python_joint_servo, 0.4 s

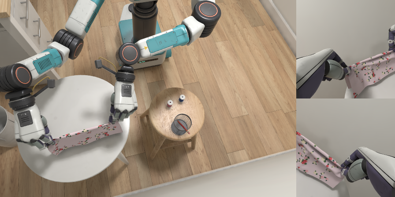R joints 74 39 6 71 43 -80 -20, 754 -494 757, 28 2 -96, 96 7 28, 0, tips 16 44 120, 24 56 121, 7 55 122, -8 29 64, -17 31 56. L joints 110 -10 -88 67 31 -62 100, 727 -282 757, 34 -43 -84, -94 -7 -34, 0, tips 23 -50 121, 16 -58 121, 7 -34 72, -8 -28 64, -17 -31 56. Torso joints 80. Camera 938 -232 1387, -38 12 -92, 23 97 3
right.servo_j([1.300, 0.674, 0.108, 1.234, 0.745, -1.390, -0.355])
right.gripper.move(0.000)
right.move_thumb(0.016, 0.044, 0.120)
right.move_index(0.024, 0.056, 0.121)
right.move_middle(0.007, 0.055, 0.122)
right.move_ring(-0.008, 0.029, 0.064)
right.move_little(-0.017, 0.031, 0.056)
left.servo_j([1.926, -0.170, -1.527, 1.170, 0.534, -1.085, 1.751])
left.gripper.move(0.000)
left.move_thumb(0.023, -0.050, 0.121)
left.move_index(0.016, -0.058, 0.121)
left.move_middle(0.007, -0.034, 0.072)
left.move_ring(-0.008, -0.028, 0.064)
left.move_little(-0.017, -0.031, 0.056)
torso.move(0.080)

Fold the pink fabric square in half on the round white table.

right.servo_j([1.302, 0.672, 0.106, 1.231, 0.744, -1.389, -0.355])
right.move_thumb(0.016, 0.052, 0.117)
right.move_index(0.023, 0.051, 0.120)
right.move_middle(0.006, 0.051, 0.120)
right.move_ring(-0.008, 0.028, 0.063)
right.move_little(-0.016, 0.030, 0.058)
left.servo_j([1.926, -0.169, -1.527, 1.170, 0.534, -1.085, 1.750])
left.move_thumb(0.020, -0.077, 0.103)
left.move_index(0.022, -0.027, 0.107)
left.move_middle(0.007, -0.033, 0.070)
left.move_ring(-0.008, -0.029, 0.063)
left.move_little(-0.017, -0.030, 0.058)
